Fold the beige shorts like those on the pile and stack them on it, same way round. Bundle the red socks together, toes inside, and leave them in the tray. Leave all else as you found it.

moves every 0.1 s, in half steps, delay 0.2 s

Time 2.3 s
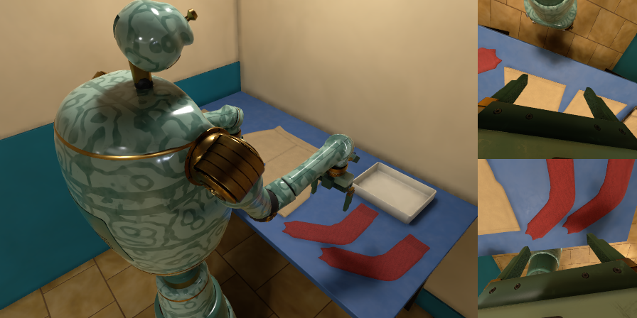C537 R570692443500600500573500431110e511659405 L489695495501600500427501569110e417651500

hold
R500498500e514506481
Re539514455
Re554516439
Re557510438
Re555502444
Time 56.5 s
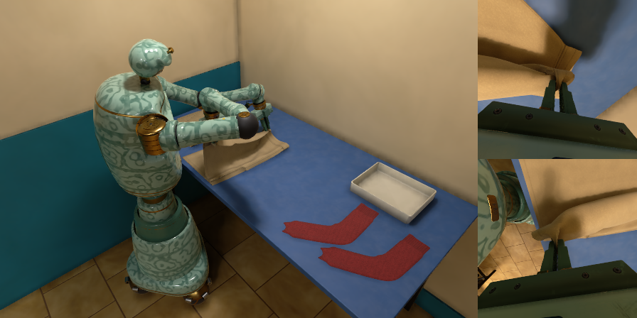C537 R465701547500600500576500565005e501643484 L528726609528595487574487565010e443689627

R519500472 L531498461501504498500 B494511512
R518498474500504500500 L528498465500504500500 B494509510
R515498477 L524498470500504500500 B495508508
R512498481500502500500 L518498474 B496507507
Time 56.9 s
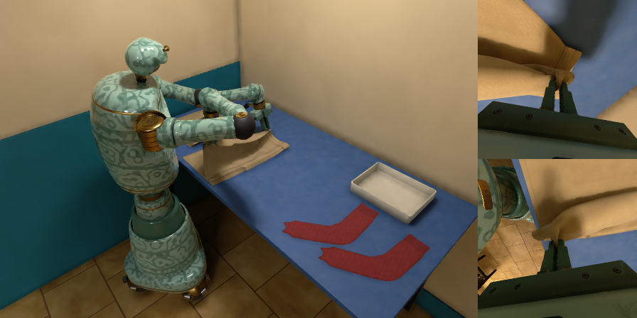C537 R465701547500600500576500565005e498643483 L528726610529595488574486566010e441683624

R509500486500502500500 L514498483501502498500 B497505506
R507500490 L510498488 B498504505
L505498491
L501498496
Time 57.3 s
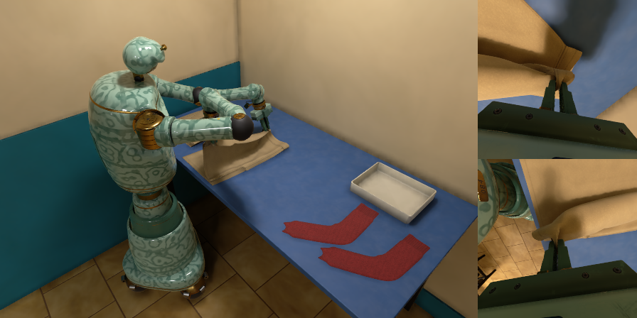C537 R465701547500600500576500565005e496643482 L528726610529595487574486566010e440681623

hold
hold
hold
hold
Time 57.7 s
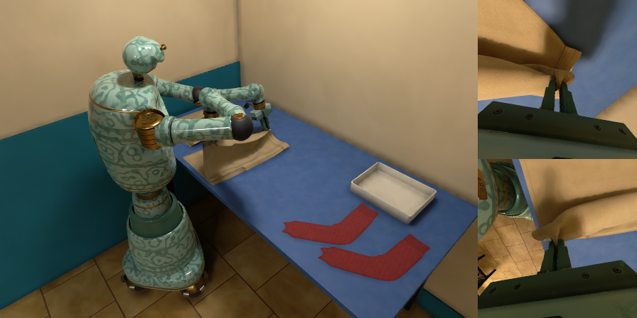C537 R465701547500600500576500565005e496643482 L528726610529595488574486566010e440680623

R500490500 L503492497499500498500
R501480498498500499500 L506484494495500494500
R503470497497500497500 L507478490494500492500
R505468497 L510478488493500489500
R507466496497500497500 L513478485491502489500
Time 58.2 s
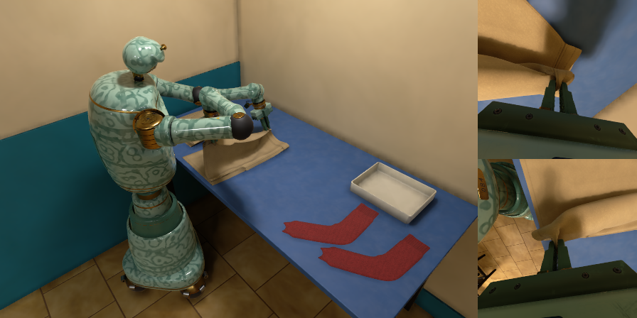C537 R465698547501600499576500565005e496640483 L529724609531594486574486566010e440681623

R509466492497500497500 L516476482491502489500
R512466489497500497500 L517476480489500488500
R512466487497500497500 L517476478490500486500
R515470486495500496500 L519480479490502486500
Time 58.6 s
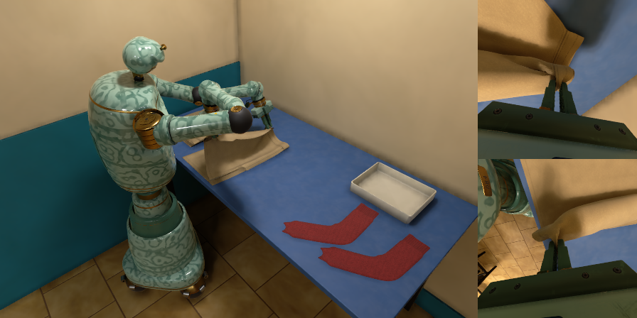C537 R466692546503600497576500565005e495635482 L532720606537591480573484566010e440681623

R515472484495500496500 L520482477490502486500
R516476482495500496500 L520484475490500486500
R519480479495500496500 L520486475491500487500
R520484477495500496500 L520488475491500489500
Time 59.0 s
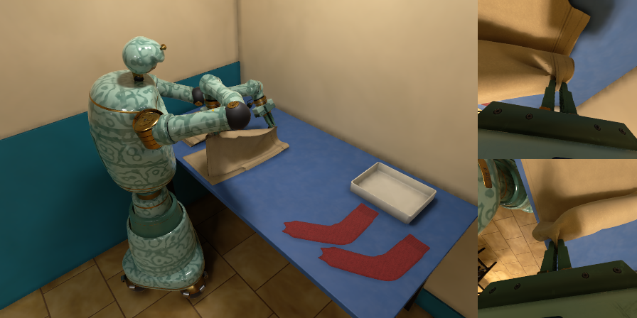C537 R470685543505600494576500565005e493628478 L536715601546584472572483567010e440682622

R519486479495500496500 L518490476493500489500
R518488481495500496500 L517492480495500490500
R514490483497500497500 L513496485494500492500
R508494488 L507496492
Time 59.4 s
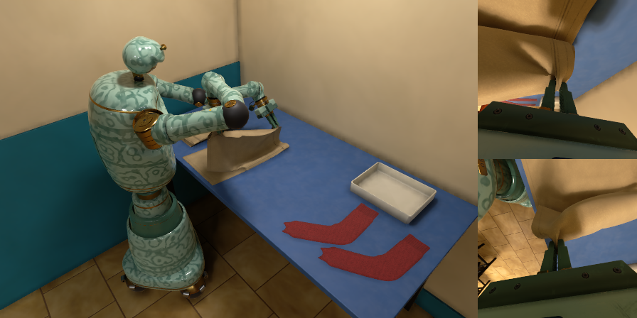C537 R474682538508599491576500565005e492626474 L540713596552579468571481568010e440682620

L501498496
hold
hold
hold
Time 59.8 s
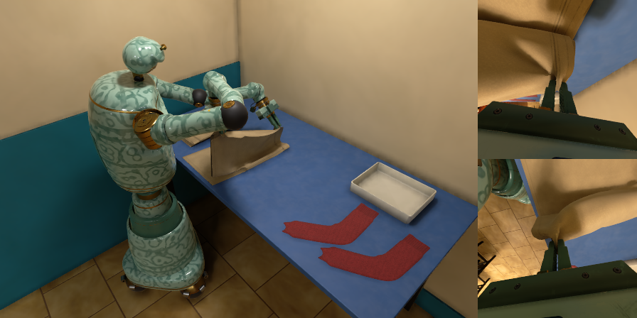C537 R476682536509599490576500565005e492626473 L542713594554577466570481568010e440682620

hold
L498498499
R496498501 L496498499
hold
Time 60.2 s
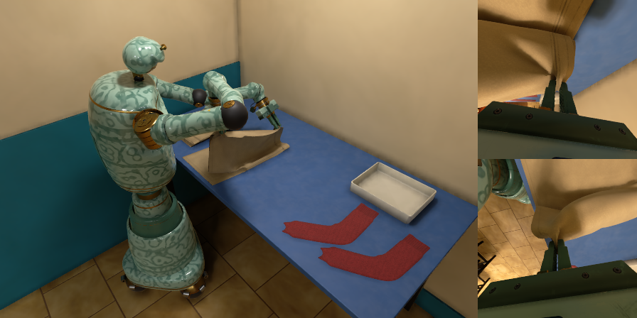C537 R476682536509599490576500565005e492626473 L542713594554577466570481568010e440682620

L498498499
hold
hold
hold
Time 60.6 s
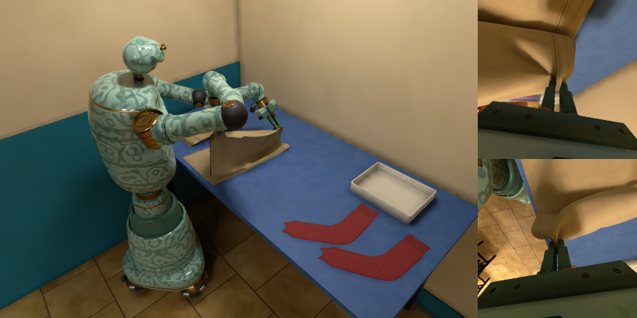C537 R476682536509599490576500565005e492625473 L541713594554577466570481569010e440682620

hold
hold
R504508493498500499500 L503506497
R510516488 L506514494499500498500
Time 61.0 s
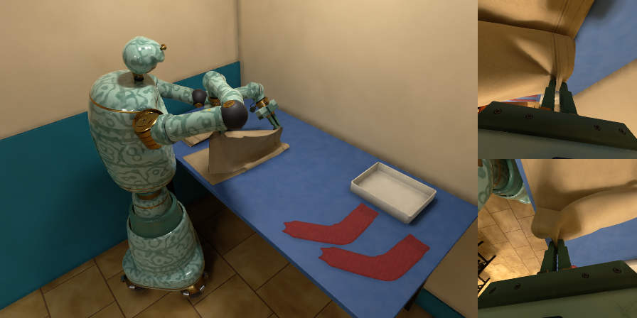C537 R476682536509599490576500565005e492625473 L541713594554577466570481568010e440682620

R513524485499500498500 L507520492
R513526485499500498500 L506524494499500498500
R508530488497500497500 L506524495497500497500
R505530491 L503526497497500497500
